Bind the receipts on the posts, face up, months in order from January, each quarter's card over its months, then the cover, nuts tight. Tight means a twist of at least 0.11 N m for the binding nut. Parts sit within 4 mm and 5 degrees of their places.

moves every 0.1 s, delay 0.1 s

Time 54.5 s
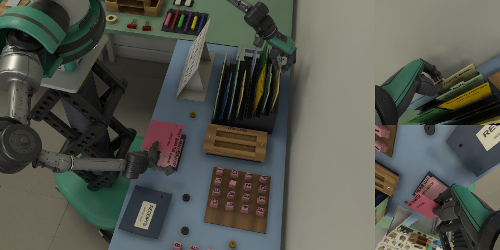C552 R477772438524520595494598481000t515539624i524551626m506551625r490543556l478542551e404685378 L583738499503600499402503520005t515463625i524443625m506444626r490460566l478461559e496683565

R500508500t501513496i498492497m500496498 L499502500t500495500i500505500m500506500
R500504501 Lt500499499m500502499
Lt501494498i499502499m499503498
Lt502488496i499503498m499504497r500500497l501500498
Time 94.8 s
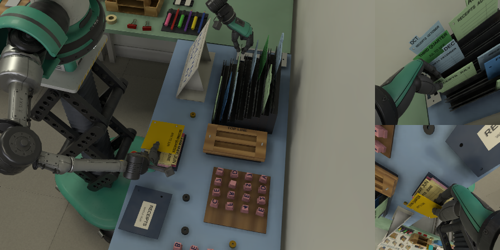C552 R478774438524520595493598481000t515538624i523550625m506551625r490542556l478541551e403687379 L556758547503600499402504520001t515462625i524445626m507445626r490459566l478461559e473684610

Lt501492497m499503498r500500499l501500499
Lt502487495i499504498m499504497r500500497l501500498
Lt502485494i498505497m499506497l501500497
R500499500499500501500 L500498500i498506497r500500497
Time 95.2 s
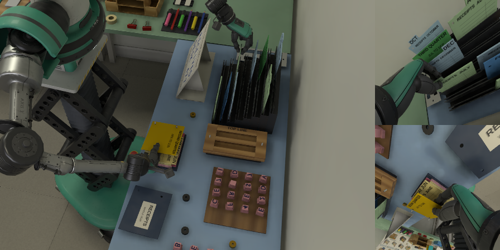C552 R478775438524520595493598481000t515538624i523550625m506551625r490542556l478541551e404688379 L555759547503600499402503520000t515460624i524445626m506445625r490460563l479460557e473684611

R500501501496500501500 L500490500r500500497l500500498
R500503502493500501500t501508497i499496498m499496498r500501500 L500479500t502488496l500500498
R500504503492500502500t500503499i500499499m500499499 L499464500r500500497l500500498
R501503502492499502500t500499500i500501500m500501500r500499500 L499453501
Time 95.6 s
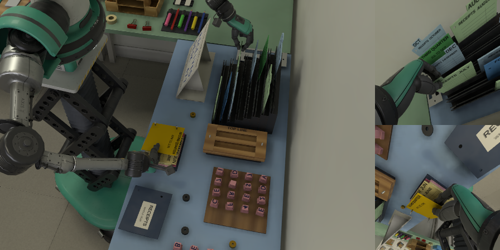C552 R478776439524528593491596473000t515537624i523550625m506551624r490543556l478541551e405687379 L555751547503600499402504520000t515460624i523445625m506445625r490460560l479460555e472682612

R500502502t500499500i500501500m500502500r500499500 L499447501r500499497l500499498
R500501500498500500500t500498500i500502500m500502500 L499446500
R498500492t500498500i500502500m500502500 L498446498501500501500
R496498482t500495500i500507500m500507500r500500501l500499501 L497449494501500502500m500506497r499499498l500499498e504485498
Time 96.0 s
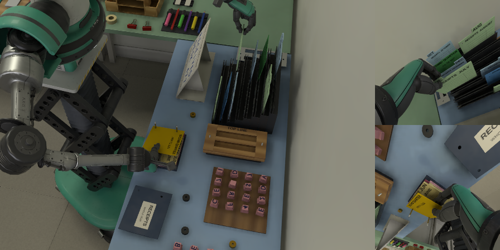C552 R478777438523532592490595469003t515535624i524553625m506554625r490542556l478541551e405686379 L555729547503600499402503520000t515460624i523445625m506445625r491459558l479459553e470677614

R496490478500500499500t500493500i500511500m500510500r500498503e488490497 L491464478501500507500
R499482480500499496500t500495500r500499506l501498505 L485480462502499511500
R510480491501498490500t500498500m500504501l501499504 L482492452503499514500
R519487503503496485500r500500503 L481498451503500515500
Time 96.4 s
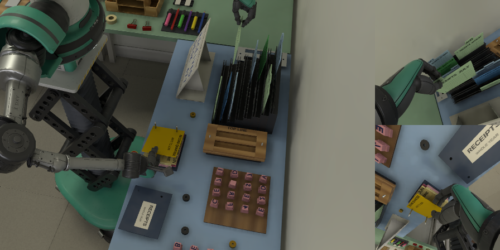C552 R478771431524531592497595469019t515529624i524563625m506563625r490540562l479539555e400683378 L549718534490600502402490519000t515460624i523445625m506446625r490458556l478459551e478673606

R524490510503495482500r500500502l500501503 L481500450503500515500
R525491511503496481500r500500502 L481502450503499515500
R525491510503496480500r500500502l500500502 L480506451503499515500
R524492510502496480500m500501500r500500502l500500501 L480511452502499514500
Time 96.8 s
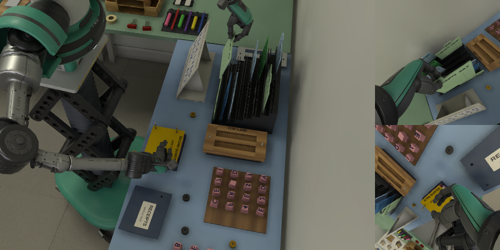C552 R488767435524520595524593474019t515529624i524564625m506563625r490540564l478540558e403686378 L540719513469595506407469517000t515460624i523445625m506446625r490458556l478459551e490672590

R524491510502496481500r500500502l500500501 L482518454502500514500e517504458
R524491510503497481500 L483525456502500513500
R525491511503496481500l501499501 L485531460502499512500
R525492510503496481500 L485536463502499511500t501487496r500499500
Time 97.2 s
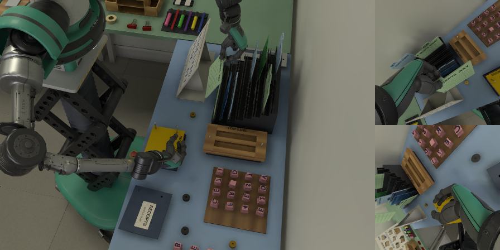C552 R498763439522511597550584479020t515529624i524564625m506564625r490540566l478540559e406692380 L532729495452587509414451515000t515460624i523445625m506446625r490458556l478459551e496676572

R525491510503496481500 L485537464502499510500
R524492510503497481500 L486536465501500510500
R520493509502497483500 L488530470501500508500
R516494507501498487500 L491523478501500506500
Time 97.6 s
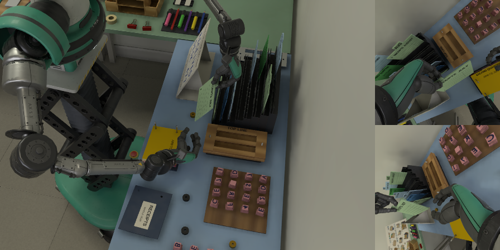C552 R508759443518502598571569485020t515529624i524564625m506564625r490540566l479539559e409702384 L526743481439579511422438514000t515460625i523445625m506446625r490457556l478459551e497683556

R509496504501499492500 L494513488
R504498502 L497506495500499501500
hold
hold
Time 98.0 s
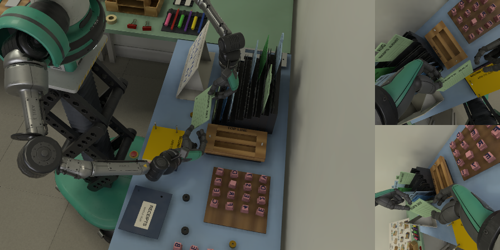C552 R511758444517500599576564487020t515529624i524564625m506564625r490540566l479539559e410704386 L524747478437577511424436512000t515460625i523445625m506446625r490457556l478459551e496685552

hold
hold
R505504506503499497500e502516509
R509508513505497494500e505528517
R509508520504497495500e506528518
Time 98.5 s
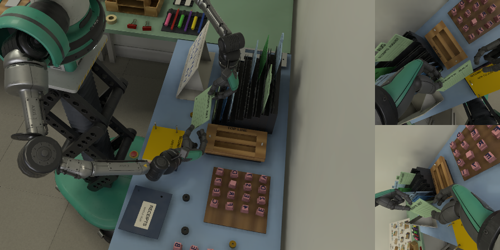C552 R512759446516497599578562489020t515529624i524564625m506564625r490540566l479539559e411710389 L524747478437577511424436512000t515460625i523445625m506446625r490457556l478459551e496685552

R507502523502499497500t500502500i500497500m500497500e504519514 Le501496500
R505499522t500504500i500495500m500495500e501513510 Lt500487495m500505498
R502498518i500495500m500495500e500509507
R501499510t500503501i500495500m500495500e500505504
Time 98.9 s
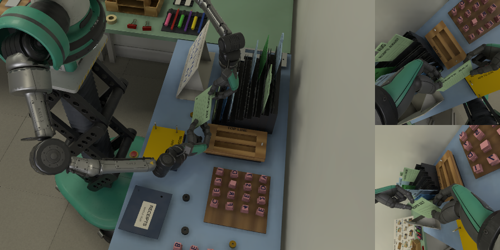C552 R515760455513494599580559493014t515532624i524560625m506561626r490540566l479539559e412716394 L524747478437577511424436512000t515460625i523445625m506446625r490457556l478459551e496685552

Rt500503501i500495500m500495500e500502501
Rt500504500i500495500m500494500
R500500500t500506500i500494500m500494500
Rt500506500m500495500
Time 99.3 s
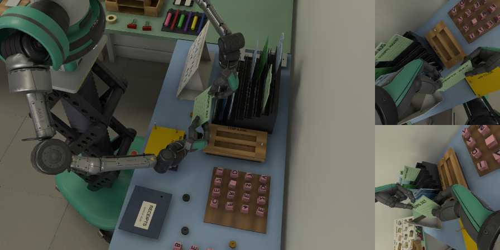C552 R515761456514494599580559492004t515536625i524554626m506554626r490540566l479539559e412717394 L524747478437577511424436512000t515460624i523445625m506446625r490457556l478459551e496685552

Rt500503499i500498499m500499499
Rt501508497i499497498m500497497r500500499l500500499
Rt502512495i498495497m499495496r500500497l500500497
Rt502513495i498494498m499494497l501500497 Lt500490496i499505498m500504498
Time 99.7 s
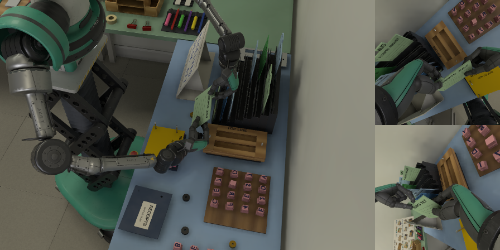C552 R515760457514494599580559492000t515537625i524553625m506553625r490540566l479539559e412717394 L524747478437577510424436512000t515460624i523445625m506446625r490457556l478459551e496685552

Rt501513495m499493497r500500497 Lt500497499i500502499m500501499
Rr500500497l501501498 Lt500501500i500499500m500499500
Rt501512496i498493497l500500498 Lt500501500i500499500m500498500
Rm500494497r500500497l500500498 Lt500502500i500498500m500498500
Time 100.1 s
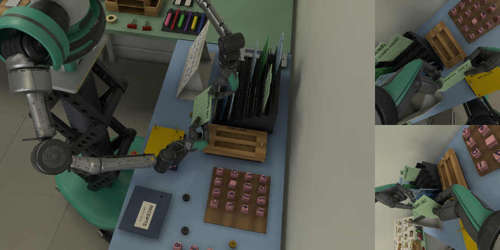C552 R515760456514494599580559492000t515538624i524552626m506552625r490540562l479540555e412717394 L524747478437577511424436512002t515461625i524443625m507445625r490457556l478459551e496685552

Rl500500498 Lt500502500i500498500m500498500
Rt502513496i499494498r500501497l500501498 Lt500506500i500495500m500495500r500501501l500501501
Lt500506500i500495500m500495500r500501504l501502503
Li500498500l501502505
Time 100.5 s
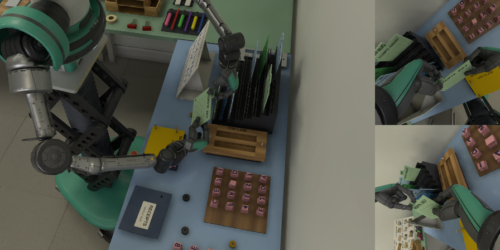C552 R515761456514494599580559492000t515538624i523552626m506552625r490541558l479540553e412717394 L524747478437577510424436512010t515465625i523439625m507440625r490458557l478459552e496685552

Rr500501498l500501499 Lr500501507
L501498500r500501505
L508490499r500501504l500500502
R498500500r499501499l500501499 L517481498500500499500r500500502
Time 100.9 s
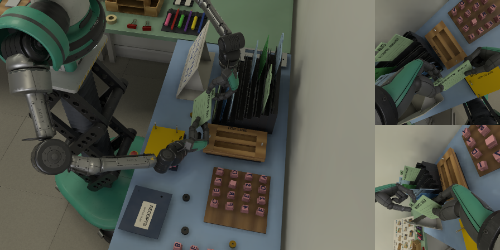C552 R515761456514494599580559492000t515538624i524552626m506552625r490542557l478541552e412717394 L525746478437577510424436512015t515468625i523438625m507438625r490460564l479461556e497684551

R492504499500500503500 L527478502499501493500l500500502
R484508496500501507500 L535480506497501487500r500500501
R478507493500501513500 L538483510496501483500l500500502
R474503491500501517500 L537486512497501482500
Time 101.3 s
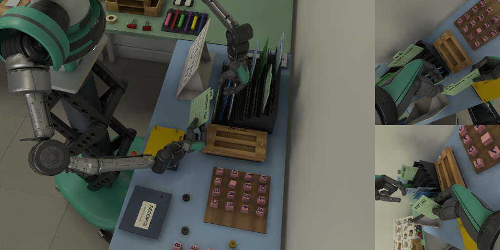C552 R510763455515495599576564491000t515538624i524552626m506552625r489542556l478542551e409714391 L537738479447584509417446515015t515468625i523438625m507438625r490460566l478461558e497680552

R475498489500502518500 L537488512497501481500
R475497488499502519500 L537489512496500481500e501491517
R476495487499501519500 L537490511496501481500
R477494487499501519500 L537490512496501481500
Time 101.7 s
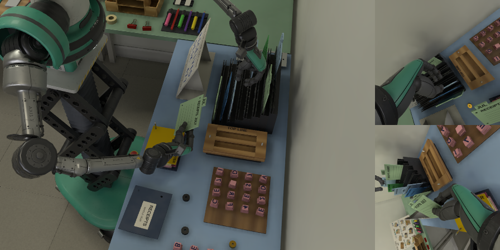C552 R500762451519500598556582489000t515538624i524552626m506552625r489542556l478542551e405701383 L554734484471595505406470517015t515468625i523438625m507438625r490460566l478461560e498676558

R477495488500501519500 L536493512497501482500
R477495488500501519500 L535496512497500482500
R476497487499501519500 L530502510497500484500
R476499487499501519500 L523506507497501488500
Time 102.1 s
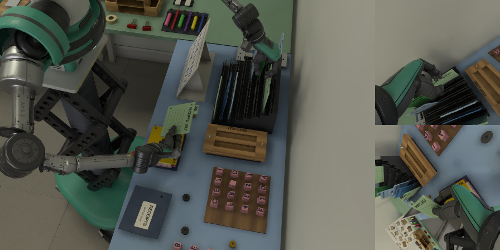C552 R491761445521506598532594487000t515538624i524552626m506552625r489542556l478542551e401692380 L570731488496600501402496519015t515468625i523438625m507438625r490460566l478461560e497677563

R476505488499501519500 L513505504498500493500
R477511489500501518500 L506502502499500496500
R480513490500501515500
R484513492500501512500
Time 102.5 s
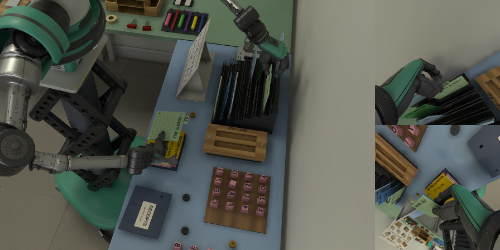C552 R481764440522512597506599486000t515538624i524552626m506552625r489542556l478542551e398689379 L575733490505600499402505520015t515468625i523438625m507438625r490460566l478461560e497678564

R491509496500500507500
R496504498500500503500
Rt501513495m500495498r500501500
R500500500
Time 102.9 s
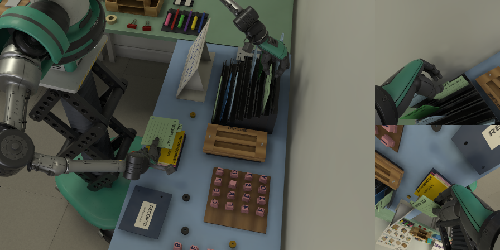C552 R477767439521514597497599486000t515538624i524552626m506552625r489542556l478542551e398689379 L575733490505600499402505520015t515468625i523438625m507438625r490460566l478461560e497678564

hold
hold
R500503500499501500500 L499505499500500501500
R499505501498503500500 L499510499501500502500
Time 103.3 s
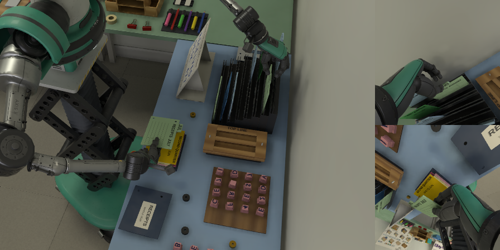C552 R478767439521514597497599486000t515538624i524552626m506552625r490543556l478542551e398689379 L575733490505600499402505520015t515468625i523438625m507438625r490460566l478461560e497679564

R499506501 L499513499
R499506500499501500500 L499512499t500496500i500503500m500502500e500502497
R500507500 L498513500t500494500i500505500m500505500e500502499
R500508500 L497513501t500494500i500505500
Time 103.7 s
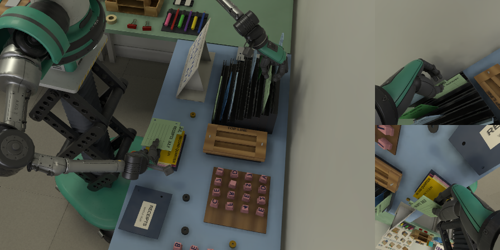C552 R477770439524516596497599484000t515538624i524552626m506552625r490543556l478542551e398690379 L575739489503600500402503520012t515466625i524440626m507439625r490460566l478461560e497680562

R500510501 L496511501t500494500i500505500m500505500
R500511501 L497506501t500495500i500505500m500505500
R499507501 Lt500495500i500506500m500505500
Lt500496499i500502499m500501500
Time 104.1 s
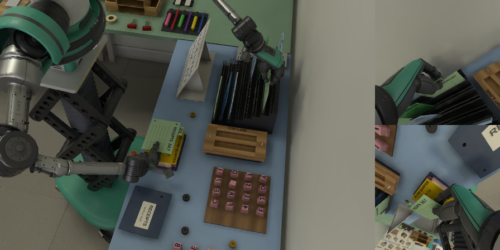C552 R478774438524516596497599484000t515538624i524552626m506553625r490543556l478542551e400692379 L573742489504600500402504520001t515461625i524445626m507445626r490460566l478461560e497681563

L500501501t501490497i499504498m499502499r500500499l501500499
Lt502485494i498505497m499504497r500500497l501500497
Lt502485494i498507497m499506496
Lt501487495i498508497r500500497l501500497
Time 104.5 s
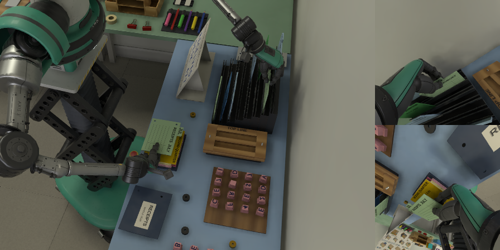C552 R477774438524516596497599484000t515538624i524552626m506553625r490543556l478542551e400692379 L573743489503600500402503520000t515459624i524445626m506445625r490460563l479461557e497681563

Lr500500497
Lr500500497l501499498
Lr500500497l500500498
hold
Lr500499497l500500498
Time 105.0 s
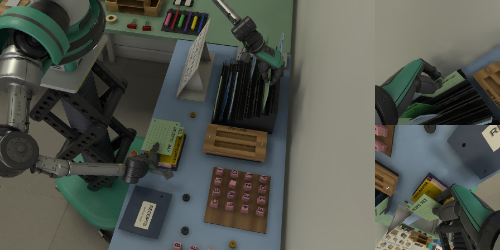C552 R477774438524516596497599484000t515538624i524552626m506553625r490543556l478542551e400692379 L573743489503600500402503520000t515459624i524445626m506445625r490460559l479461554e497681563

hold
R500496502
R500489502 Lr499499499l500499499
R500483501 L500500501
R500482501
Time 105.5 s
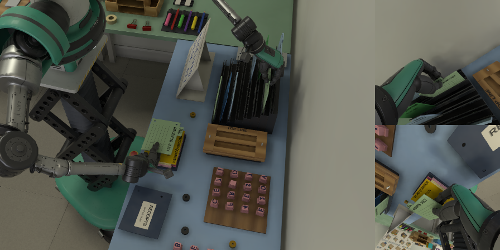C552 R477772439524516596497599484000t515538624i524552626m506553625r490543556l478542551e398690379 L573743489503600500402503520000t515459624i524445626m506445625r490459557l479460552e497681563

R500485501 Lr500499499l500499499
R500491500
R501496500
hold
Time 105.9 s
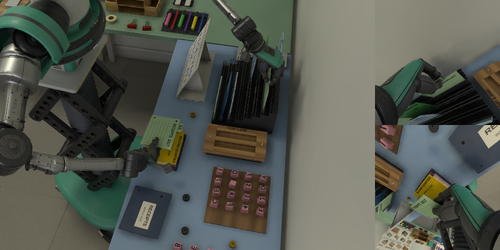C552 R477767439524516596497599484000t515538624i524552626m506553625r490543556l478542551e397689378 L573743490503600500402503520000t515459624i524445626m506445625r490458556l478459551e497681563

hold
hold
R500503499498500501500
R500507498496500501500
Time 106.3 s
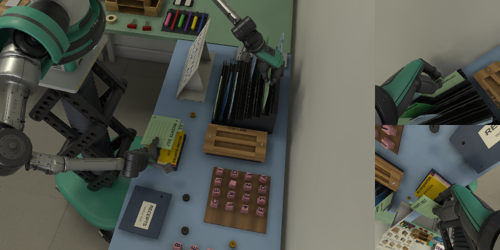C552 R478767439524517596497599484000t515538624i524552626m506553625r490543556l478542551e397689378 L573743490503600500402503520000t515459624i524445626m506445625r490458556l478459551e497681563

R500508499497500501500e505499500
R499507500
R500506500
R499508500t500512496m499494497
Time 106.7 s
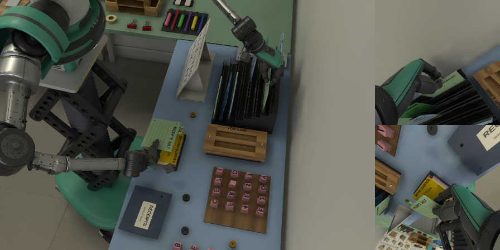C552 R478770438523520595495598480000t515538624i524552626m506553625r490543556l478542551e399689379 L574743490503600500402503520000t515459624i524445626m506445625r490458556l478459551e497681563

R500509500
R500511500
R500507501
hold
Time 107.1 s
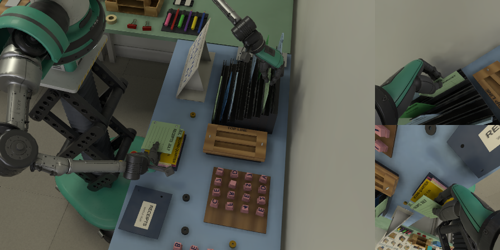C552 R477774438523520595495598481000t514538624i524552626m506553625r490543556l478542551e400691379 L573743490503600500402503520000t515459624i524445626m506445625r490458556l478459551e497681563

R500500500
hold
L500499500
R500501501497500501500 L500490500
R500502502495500501500t501509497i499495498m500496498 L499478500
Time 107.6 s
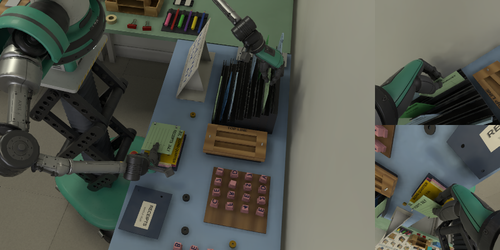C552 R477775438523522595495598479000t514538624i524552626m506552625r490543556l478542551e401691379 L573741490503600500402503520000t515459624i524445626m506445625r490458556l478459551e497681563

R500502502494500501500t500503499i500498499m500499499 L499462500
R500502502494500502500t500499500i500501500m500501500 L497452500
R500501502496500501500t500499500i500502500m500501500 L491450496500500504500e502477499
R500500499t500499500i500502500m500502500 L482458492501499508500e501477495
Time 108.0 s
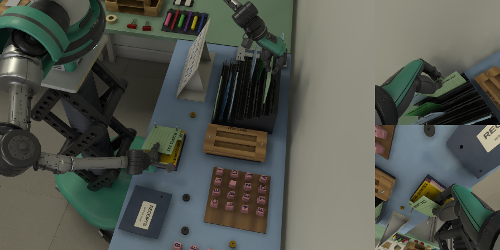C552 R478776439523529593493596472003t514536624i524553626m506554625r490543556l478542551e402690379 L572724489502600499402502520000t515459624i524445626m506445625r490458556l478459551e497674565

R498500491t500498500i500503500m500503500 L470475485503499513500
R496498482t500495500i500507500m500507500r500499501l500499501 L461490481504499517500
R495491478500500499500t500493500i500509500m500508500r500500503l500500503 L456500478504500519500
R499482480500500497500t501496500r500499504l500499504 L456505478503499520500
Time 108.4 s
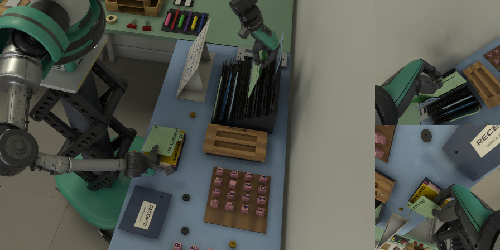C552 R476775433523529593493596472014t514531624i524561625m506561625r490542557l478542552e399689378 L557718482481598503404481518000t515459624i524445626m506445625r490458556l478459551e498670559

R509481491501498491500m500503500r501497504l501498506 L456514479503499520500
R518486503502497485500r500498505 L458522480504499519500
R524490510502496482500r500500504l500500502 L462532481504500517500
R526491511502496481500r500501503l500500502 L466539483503500516500e498517480
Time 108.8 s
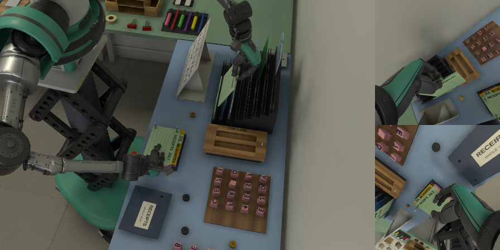C552 R482768433524523594512596473019t515530624i524564626m506564625r490540563l478540558e398688378 L538726474456590508412456516000t515459624i524446626m506445625r490458556l478459551e497674550

R525492511502496481500r500500502 L468543484502499514500e497519482
R524492511502496481500l501499502 L471543486502499513500
R525491510502497481500r500500501 L475537488502499511500
R525492510502497481500r500500501 L481529492501500508500
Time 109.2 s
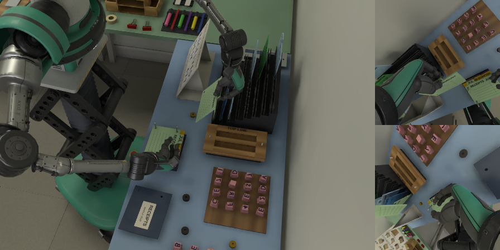C552 R493765437523515596539589477019t515530624i524564626m506564625r490540565l479539560e401692380 L526743468440579510422439513000t514459624i524446626m506445625r490458556l478459551e496682543

R525492510502497481500 L489516495501500504500i498508497m500506498r500499499
R525492511502496481500 L496507498
R525491511502496481500e511520509
R524491511502497482500
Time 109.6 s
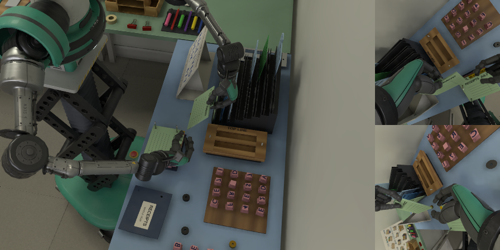C552 R503761441520506598562576483019t515530624i524564626m506564625r490540566l479539560e405700383 L523747467437577511424436512000t514459624i523446626m506445625r490457556l478459551e495685541

R521493508502498484500
R516495506502498488500
R509497504501499493500
R504498502500500497500
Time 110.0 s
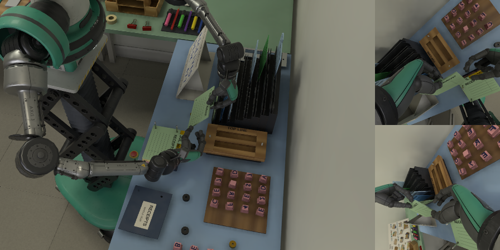C552 R510758444517501599575564487019t515530624i524564626m506564625r490540566l479539560e408707387 L523747467437577511424436513000t514459624i523446626m506445625r490457556l478459551e495685541

R501499500500500499500
hold
hold
hold
R501498509497501501500
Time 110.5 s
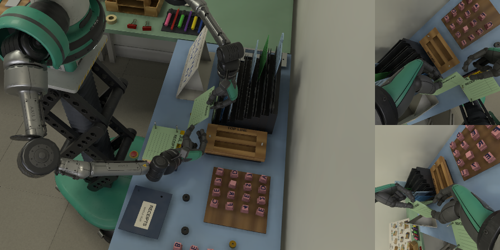C552 R511758444517500599576564487019t515530624i524564626m506564625r490540566l479539560e408708387 L523747467437577511424436513000t514459624i523446626m506445625r490457556l478459551e495685541

R503496518495503501500
R504496523496502501500
R504498523t500503500i500497500m500497500
R504499520499500500500t500505500i500494500m500495500
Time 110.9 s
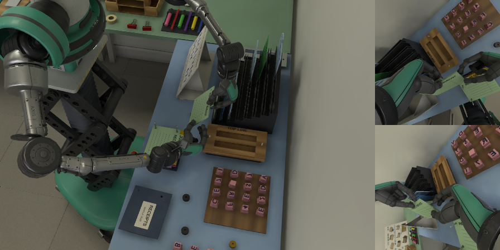C552 R512758451519505598575564482019t515530624i524564626m506564625r490540566l479539560e411706386 L523747467437577511424436513000t514459624i523446626m506445625r490457556l478459551e495685541

R503500515m500495500
R501501508t500505500i500494500m500495500
R500500503t500504500i500494500m500495500
Rt500504500i500494500m500495500
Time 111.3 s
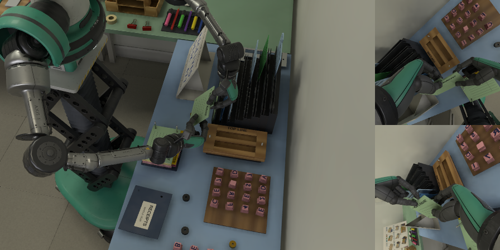C552 R513758456519506598575564481006t515536624i524557626m506557626r490540566l479539560e413706387 L523747467437577511424436513000t514459624i523446626m506445625r490457556l478459551e495685541

Rt500505500i500495500m500494500
Rt500502499i499498499m500499499
Rt500507497i498496498m500498498r500500499l500500499
Rt501512495i498494497m500496497r500500497l501500497
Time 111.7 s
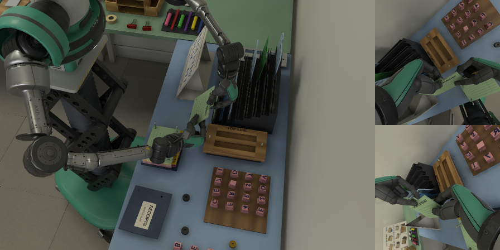C552 R513758456519506598575564481002t515537625i524553626m506554626r490540566l479539560e413706387 L523747467437577511424436513000t514460624i523446626m506445625r490457556l478459551e495685541

Rt501513495m500495497
Rt501512496i499493497r500500497l501500497 Lt502491497i499506498m500505498
Rr500500497l501500497 Lt501497499i500502499m500502499
Rr500500497 Lt500501500i500499500m500499500
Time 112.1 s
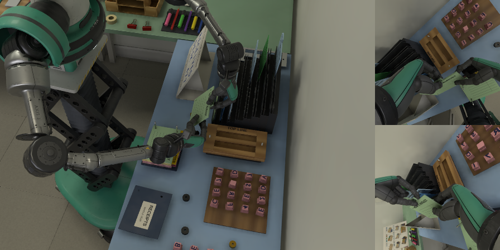C552 R513758456519506598575564481000t515539624i524553625m507553625r490540562l479539556e413706387 L523747467437577511424436513000t515460625i524446626m507445625r490457556l478459551e495685541

Rm499495498r500500497l500500498 Li500498500m500498500
Lt500501500i500498500m500498500
Rr500501497l500500498 Lt500502500i500497500m500497500
Lt500506500i500495500m500495500r500501501l500501501
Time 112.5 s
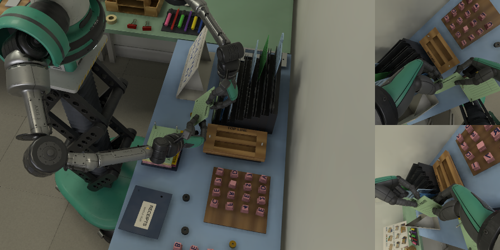C552 R513758456519506598575564481000t515539624i524553625m506553625r490540559l479539554e413706387 L523747467437577511424436513004t514462625i524444626m507443626r490457556l478459551e495685541

Lt500506500i500495500r500501502l501502503
Rt502512496r499501499l500501499 Lr500502506l501502505
Lr500501504
hold
